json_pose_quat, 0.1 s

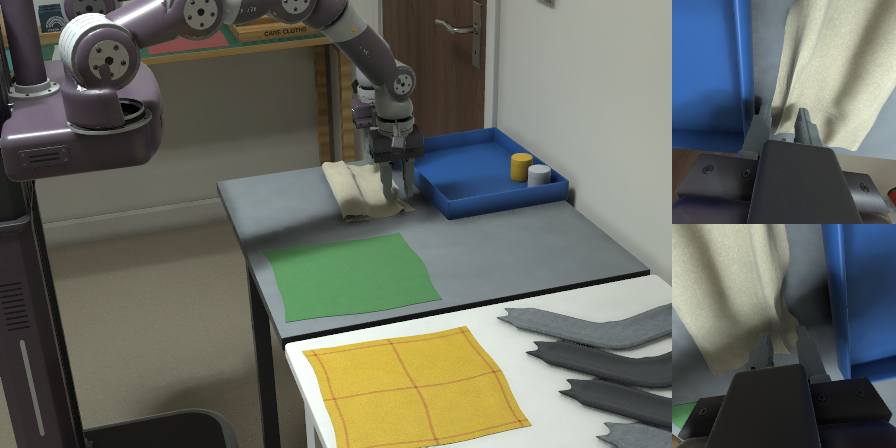R 574 -68 36, 3 4 -100, 100 -7 3, 31. L 593 112 37, 3 -4 -100, -100 7 -4, 31. Base. Camera 70 -1647 766, 21 88 -43, 97 -25 -5
{"right": {"position": [0.574, -0.068, 0.036], "rotation": [0.003, -0.731, -0.682, -0.023], "gripper": 0.031}, "left": {"position": [0.593, 0.112, 0.037], "rotation": [0.001, 0.680, -0.733, 0.026], "gripper": 0.031}, "base": [0.000, 0.000, 0.000]}

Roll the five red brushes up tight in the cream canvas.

{"right": {"position": [0.567, -0.073, 0.046], "rotation": [0.000, -0.731, -0.682, -0.016], "gripper": 0.037}, "left": {"position": [0.587, 0.118, 0.046], "rotation": [0.000, 0.680, -0.733, 0.019], "gripper": 0.037}}
